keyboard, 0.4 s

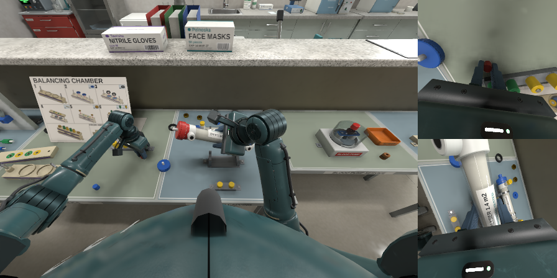R 29 368 334, -41 75 52, 12 -52 84, 39. L -301 556 405, 1 100 2, -91 0 42, 17. Base. Head 0 48. Camera 574, 0 74 67, 100 0 0

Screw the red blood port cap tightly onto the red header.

R> x10 L> d4 r45 s2 q7 l3 x4
